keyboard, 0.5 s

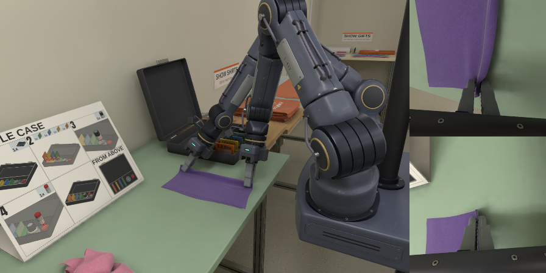R -85 495 952, -57 82 -2, 47 34 82, 2. L 119 493 836, -17 94 -29, 47 34 81, 9. Base. Camera 514, -1 37 93, 100 4 0

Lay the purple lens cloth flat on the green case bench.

R> s1 z24 L> s1 z17
